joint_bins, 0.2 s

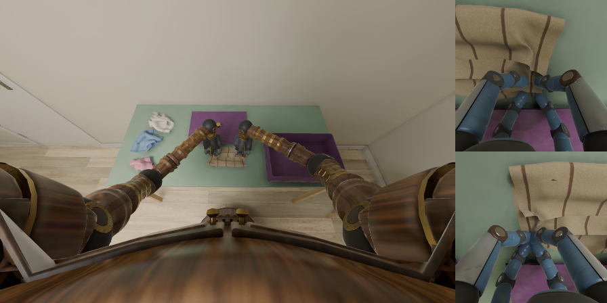R joints 39 41 -96 82 42 -80 5, 615 -102 814, -1 0 -100, 71 70 0, 2, tips 0 -13 175, 9 -2 173, 0 9 173, -11 1 174. L joints 36 29 -77 80 28 -88 -8, 625 102 816, 0 0 -100, -70 71 0, 24, tips 0 22 176, 22 0 176, 0 -22 176, -22 0 176. Torso joints 562. Base. Head 0 62. Camera 100 -1 1787, 47 0 -89, 0 -100 0

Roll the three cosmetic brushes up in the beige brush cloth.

128 128 128 128 128 128 128 0 128 128 128 128 128 128 128 128 128 128 128 128 128 128 128 128 128 128 128 43 128 129 128 129 128 128 128 128 128 128 128 128 128 128 128 128 128 128
